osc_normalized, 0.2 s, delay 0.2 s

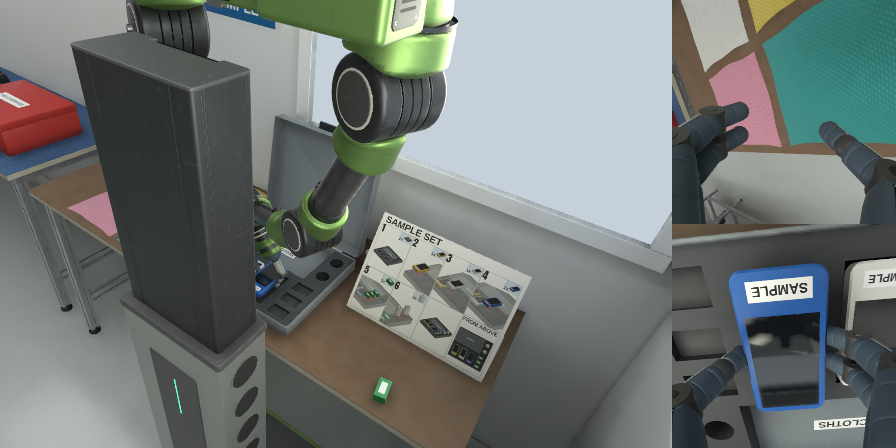R 264 158 71, 0 1 -100, 0 100 1, 60, tips 0 -37 145, 12 40 146, -12 39 146. L 247 550 184, 29 51 -81, -37 -72 -58, 60, tips 0 39 146, 12 -38 147, -12 -38 147. Base. Camera -472 -476 982, 70 40 -59, 55 -83 9

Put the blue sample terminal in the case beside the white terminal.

[-0.004, 0.000, -0.003, -0.005, 0.000, 0.002, 0.29, 0.000, 0.000, 0.000, 0.000, 0.000, 0.000, 0.000, 0.000, 0.000, 0.000, 0.000, 0.000, 0.000, 0.000, 0.000, 0.05, 0.000, 0.000, 0.000, 0.000, 0.000, 0.000, 0.000, 0.000, 0.000, 0.000, 0.000, 0.000]
